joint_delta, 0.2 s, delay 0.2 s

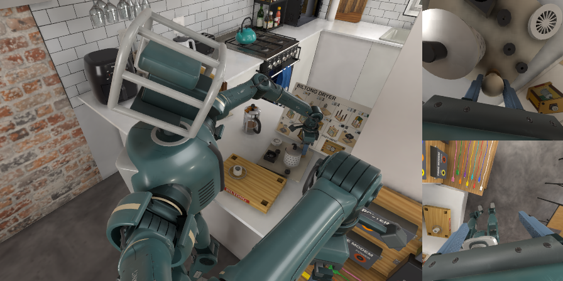R joints 149 46 -118 109 -48 96 -125, 357 -207 439, 0 0 -100, 0 -100 0, 110. L joints 88 61 -122 58 -71 62 -9, 476 547 51, 0 -1 -100, 1 100 -1, 42. Torso joints 487. Base. Camera 232 -457 899, -17 74 -65, 98 22 0

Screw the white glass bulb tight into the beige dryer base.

R501501500501500500500500 L538519500530480527516496
